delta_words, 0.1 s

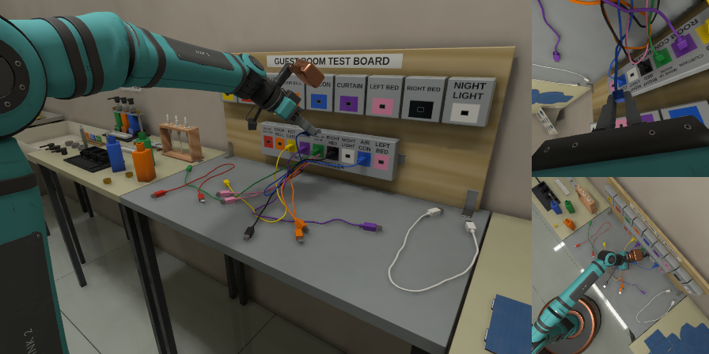R 106 233 856, 72 67 19, -26 0 96, 16. Camera 446, -2 39 92, 100 5 0

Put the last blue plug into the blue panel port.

R left 11 up 30 away 21 tipaway 1 ccw 13 close 16
